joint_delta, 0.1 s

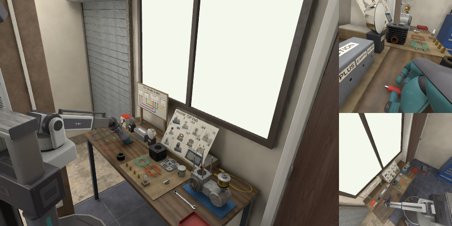R joints -5 65 181 131 77 -26, 682 -108 770, 41 -29 -86, -54 -84 3, 6, tips 18 30 104, 18 65 105, 6 36 87, -9 31 78, -18 32 71. Torso joints 706. Base. Camera -615 -978 1729, 84 35 -40, 40 -92 4

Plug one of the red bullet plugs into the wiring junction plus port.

R501497501500497502499t500500500i500500500m499500499r500500500l501500500 B500500500
